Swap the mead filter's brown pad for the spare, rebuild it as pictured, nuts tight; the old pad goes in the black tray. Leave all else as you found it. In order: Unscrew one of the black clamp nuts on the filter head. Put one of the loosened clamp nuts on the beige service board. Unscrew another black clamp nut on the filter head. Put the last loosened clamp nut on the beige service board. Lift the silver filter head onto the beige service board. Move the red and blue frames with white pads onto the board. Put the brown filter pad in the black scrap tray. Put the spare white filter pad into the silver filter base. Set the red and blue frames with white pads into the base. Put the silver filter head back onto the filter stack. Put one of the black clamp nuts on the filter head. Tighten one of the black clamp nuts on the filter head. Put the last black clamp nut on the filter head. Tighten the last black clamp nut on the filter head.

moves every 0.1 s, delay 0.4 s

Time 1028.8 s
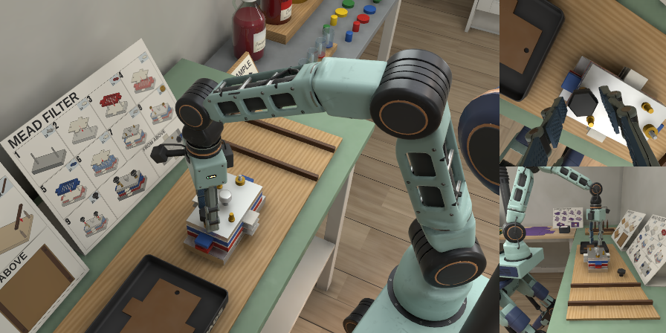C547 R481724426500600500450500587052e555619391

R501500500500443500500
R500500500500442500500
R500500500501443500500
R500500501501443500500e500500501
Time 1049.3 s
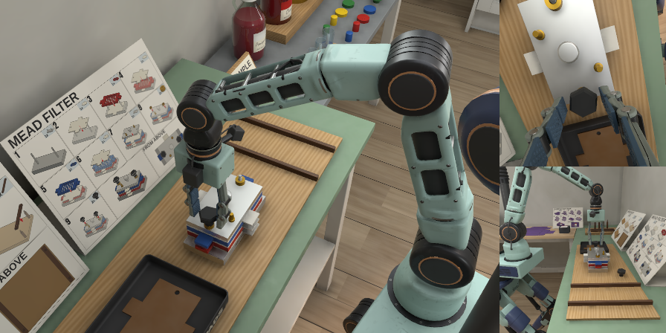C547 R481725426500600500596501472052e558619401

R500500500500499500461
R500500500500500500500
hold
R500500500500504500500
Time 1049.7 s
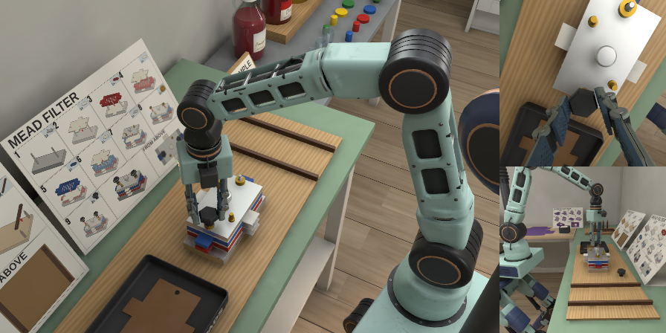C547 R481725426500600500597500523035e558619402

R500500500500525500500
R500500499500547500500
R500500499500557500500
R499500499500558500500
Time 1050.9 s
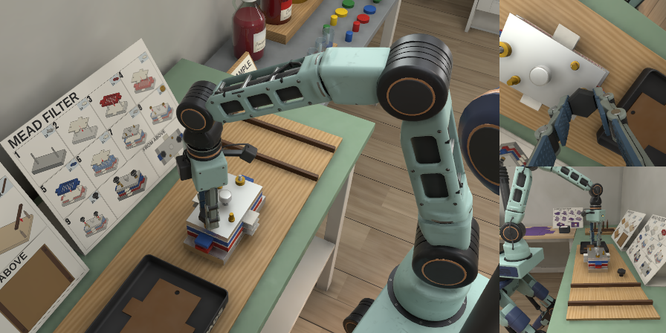C547 R482725426500600501511501401035e557619398

R499500501499558501500e498500492
R499500501500559501500
R499500501500560501500
R499500501500560502500
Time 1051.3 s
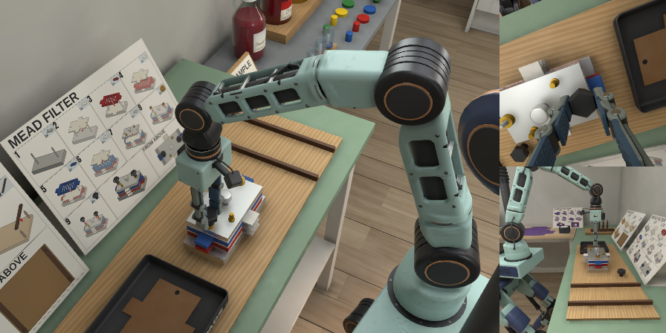C547 R481725426501600501430501429035e556619396

R500500501500560502500
R500501501500559501500
R500501501500560501500
R500501501500561501500
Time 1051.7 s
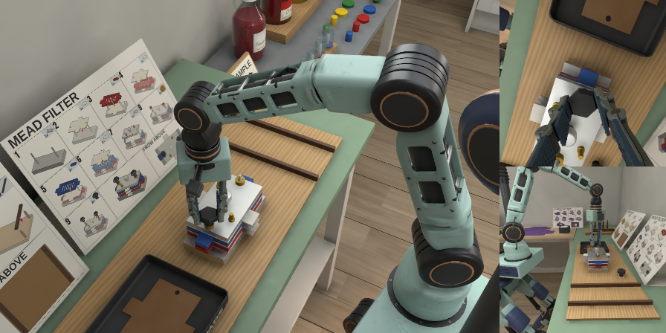C547 R481725426501600500400501510035e555619393

R500501501500561501500
R500501501499560500500
R500501500499562500500
R500501500499557500500
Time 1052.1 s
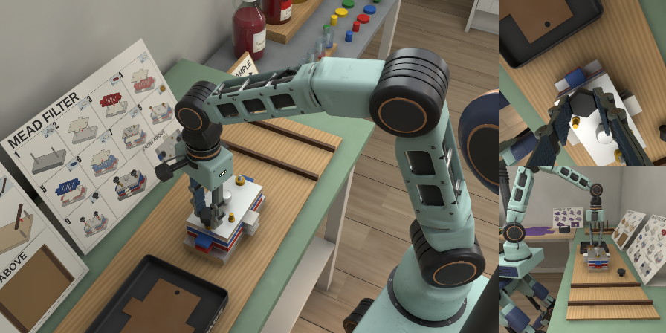C547 R481725426500600501444500583035e554620391

R500501500500538500500
R500501500500516500500
hold
hold
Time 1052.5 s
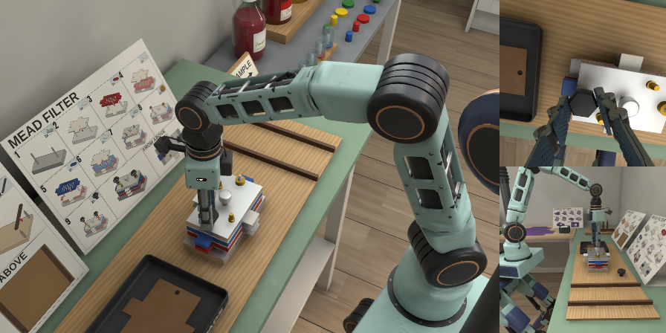C547 R481725426500600500525500597040e553620388

R501500500500503500512
hold
R500500500
hold
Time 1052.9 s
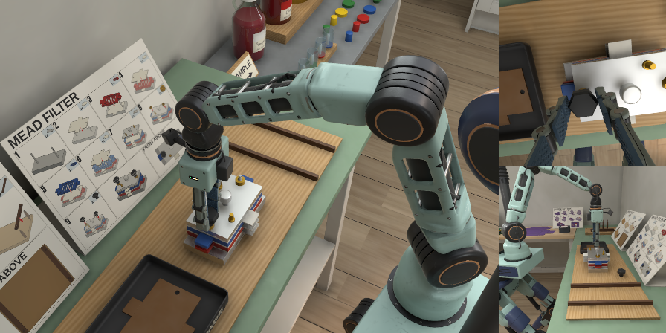C547 R481725426499600501536500593040e553620388

hold
hold
R500495500500494500500
R500488500500487500500
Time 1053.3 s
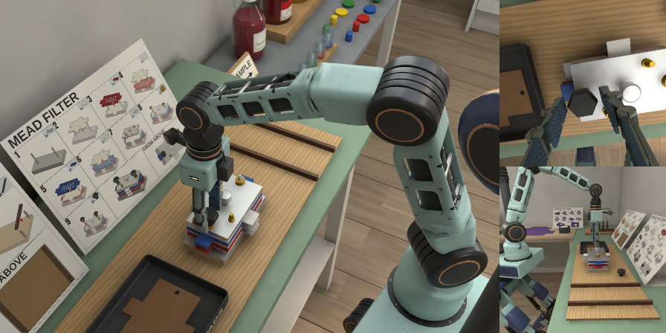C547 R481726426499600501538500592052e553620388

R500480504500476500500
R500475510500465500500
R500481523500458500500
R499490536500453500500
R499498545500450500500
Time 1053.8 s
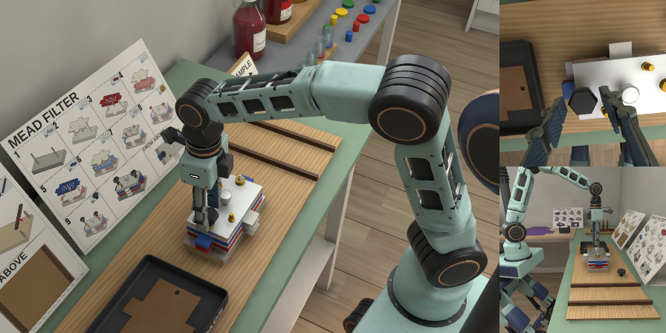C547 R481722426499600501524500597052e555619389

R499500550501448500500
R499500552501446500500
R499500552500446500500
R500500553500446500500
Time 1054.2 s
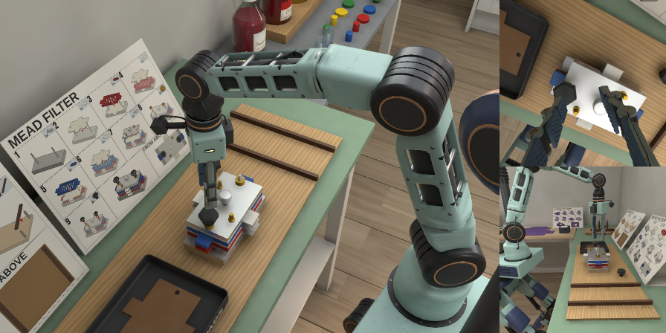C547 R481715438499600500460500591052e552620395

R499501552501446501500
R499503547501448501500
R500507541501450501500
R500520528501451501500e494512521
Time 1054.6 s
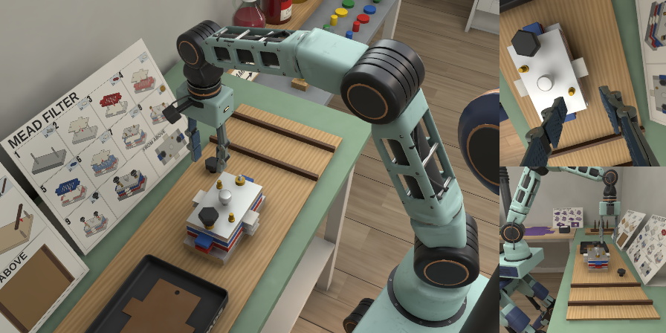C547 R481715461500600499406501533052e545626408

R499531513501454501500e495509513
R499537504501457501500
R500536501501461501500
R500527500501471500500
